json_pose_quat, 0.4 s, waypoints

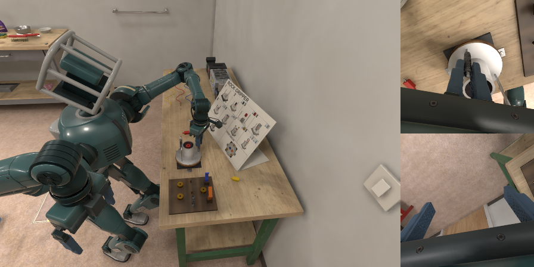R 317 -361 333, 0 0 -100, 0 100 0, 110. L 407 191 114, -2 -2 -100, -20 -98 2, 12. Base. Camera 606 -522 820, -20 73 -66, 96 29 3
{"right": {"position": [0.317, -0.361, 0.333], "rotation": [0.000, 0.000, -1.000, 0.000], "gripper": 0.110}, "left": {"position": [0.407, 0.191, 0.114], "rotation": [0.011, 0.995, -0.102, -0.011], "gripper": 0.012}, "base": [0.000, 0.000, 0.000]}

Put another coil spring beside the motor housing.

{"left": {"position": [0.406, 0.189, 0.107], "gripper": 0.007}}
